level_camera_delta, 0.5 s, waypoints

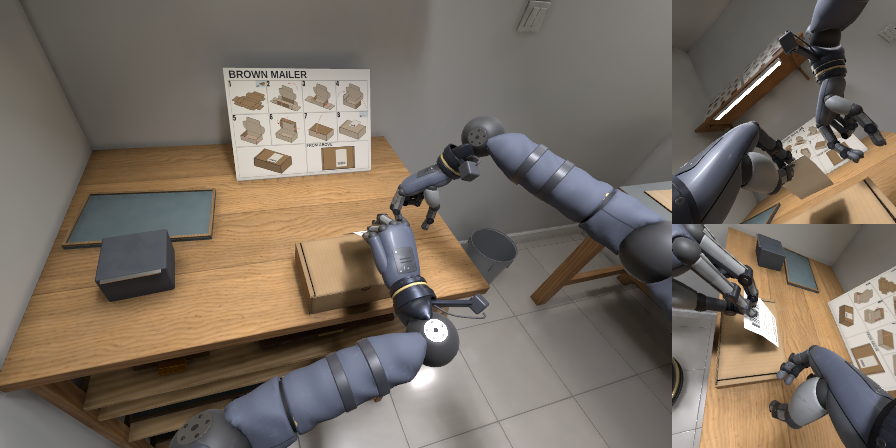R 225 479 510, 16 97 -19, -93 21 31, 31, tips 15 24 125, 24 70 125, 6 69 125, -10 40 66, -21 39 60. L 131 431 425, -24 53 81, 15 85 -51, 0, tips 14 -39 124, 24 -49 125, 7 -51 125, -10 -43 56, -22 -42 51. Base. Camera 1437, 8 70 71, 99 -11 0

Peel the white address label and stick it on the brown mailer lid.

R459506488500500500501t500500500i500500500m500500500r500500499l500500500 L496537504t500490497i498506498m499506496r500500500l500500500 B500500500
